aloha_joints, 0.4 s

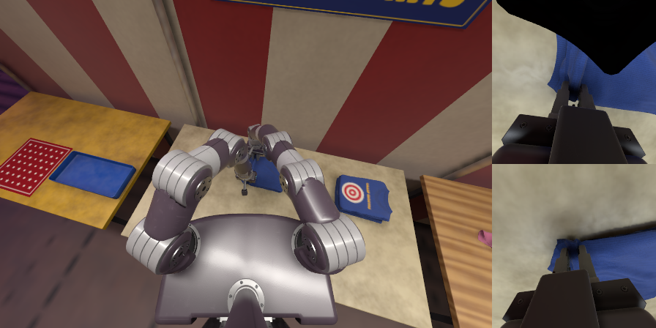R joints -16 90 8 38 -4 45 35, 562 -55 22, -1 -5 -100, -27 -96 5, 20. L joints -30 52 53 63 18 -3 -2, 421 -12 23, 22 -11 -97, -26 -97 5, 21. Torso joints 853. Base. Head 0 60. Camera 10 0 912, 50 0 -87, 0 -100 0
[-0.517, 0.905, 0.934, 1.101, 0.306, -0.046, -0.044, 0.22, -0.281, 1.578, 0.142, 0.656, -0.065, 0.791, 0.602, 0.21, 0.853, 0.000, 0.000, 0.000, 0.001, 1.049]

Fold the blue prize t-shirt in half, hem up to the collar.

[-0.516, 0.905, 0.937, 1.097, 0.305, -0.044, -0.043, 0.48, -0.280, 1.576, 0.146, 0.659, -0.059, 0.785, 0.596, 0.32, 0.853, 0.000, 0.000, 0.000, 0.002, 1.049]
